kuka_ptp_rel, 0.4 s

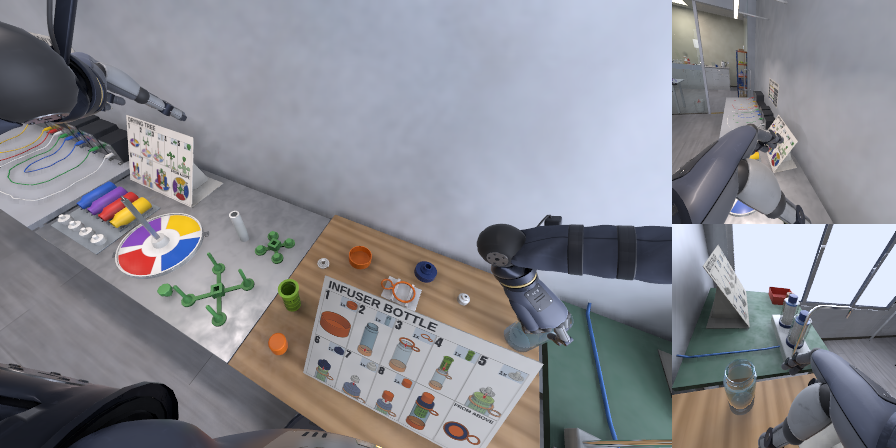R joints 99 45 -128 113 -97 101 35, 413 -347 233, 26 -30 -92, -75 -66 0, 89, tips 15 -5 124, 24 99 126, 6 99 125, -10 40 66, -21 39 60. L joints 3 106 22 135 54 -85 134, 481 395 578, 73 -9 -67, -29 -93 -20, 96, tips 15 12 123, 21 -106 124, 4 -106 125, -13 -107 122, -28 -104 102. Torso joints 844. Base. Camera 127 16 752, 65 13 -75, 20 -98 0

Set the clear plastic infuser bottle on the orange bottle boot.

R: PTP_REL {A1 1.41, A2 5.29, A3 -6.10, A4 3.38, A5 -13.99, A6 0.90, A7 1.85}
L: PTP_REL {A1 -0.13, A2 -0.10, A3 -0.13, A4 -0.25, A5 -0.17, A6 0.23, A7 -0.14}
